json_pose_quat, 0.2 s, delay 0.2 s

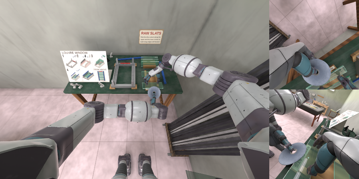R 684 -171 50, -20 0 -98, -11 99 2, 88, tips 21 4 153, 34 111 154, 10 113 153. L 567 -176 -11, 100 -6 -7, 7 -2 100, 1, tips 15 -40 154, 34 -61 154, 8 -61 152. Base. Head 0 54. Camera 111 3 726, 58 0 -81, 0 -100 0
{"right": {"position": [0.684, -0.171, 0.050], "rotation": [0.098, 0.058, -0.993, -0.006], "gripper": 0.088, "thumb": [0.021, 0.004, 0.153], "index": [0.034, 0.111, 0.154], "middle": [0.010, 0.113, 0.153]}, "left": {"position": [0.567, -0.176, -0.011], "rotation": [0.491, 0.538, 0.498, 0.471], "gripper": 0.001, "thumb": [0.015, -0.040, 0.154], "index": [0.034, -0.061, 0.154], "middle": [0.008, -0.061, 0.152]}, "base": [0.000, 0.000, 0.000], "head": [0.002, 0.951]}

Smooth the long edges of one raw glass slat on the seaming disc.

{"right": {"position": [0.680, -0.176, 0.024], "rotation": [0.112, 0.059, -0.992, -0.013], "gripper": 0.086, "thumb": [0.022, 0.005, 0.153], "middle": [0.009, 0.111, 0.154]}, "left": {"position": [0.562, -0.166, -0.021], "rotation": [0.491, 0.539, 0.501, 0.466], "gripper": 0.000, "thumb": [0.025, -0.078, 0.139], "index": [0.030, -0.049, 0.148], "middle": [0.007, -0.052, 0.147]}, "base": [0.000, 0.000, 0.001]}
